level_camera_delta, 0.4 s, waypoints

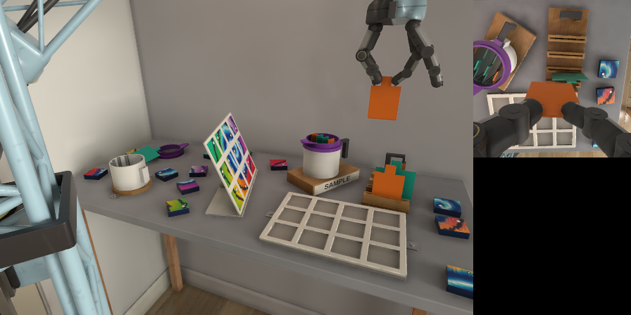R 342 117 725, 1 100 0, 86 -1 -50, 18, tips 0 -22 175, 30 98 176, 0 19 178, -30 98 176. Base. Camera 420, -2 39 92, 100 5 0

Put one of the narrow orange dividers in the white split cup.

R357482512500498501485t500506498i500500500m500491497r500500500 B500500500
